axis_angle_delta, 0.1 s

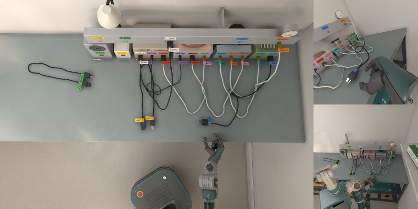R 266 -453 883, 86 -17 -49, -19 -98 0, 22, tips 15 22 124, 15 74 125, 7 44 74, -10 40 66, -21 39 59. Base. Camera 420 -220 2125, 11 -8 -99, -54 -84 0

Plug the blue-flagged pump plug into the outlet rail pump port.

position: -1.0 0.6 1.9; rotation: 0.15 0.99 0.00 5.0; gripper: 2.4; thumb: 0.0 -0.1 0.0; index: 0.0 0.0 0.1; middle: 0.0 0.0 0.0; ring: 0.0 0.0 0.0; little: 0.1 0.0 0.0
base: 0.0 0.0 0.0
